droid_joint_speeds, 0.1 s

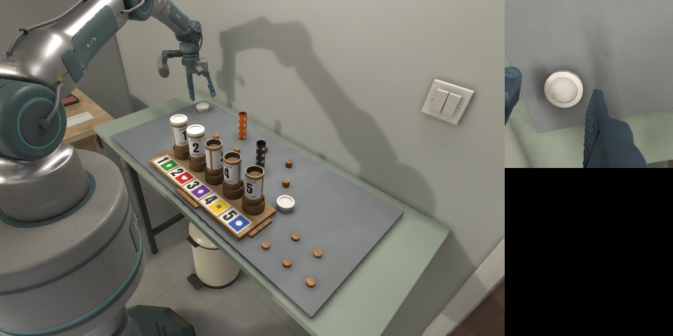R joints -50 68 55 0 58 -30, 498 560 85, 0 -1 -100, -99 17 0, 66. Torso joints 326. Base. Camera 191 -571 667, 35 69 -63, 90 -43 3

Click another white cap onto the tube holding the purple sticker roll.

[-0.02, 0.23, -0.29, -0.02, 0.08, -0.02, 0.27, 0.000, 0.000, 0.000, 0.00]
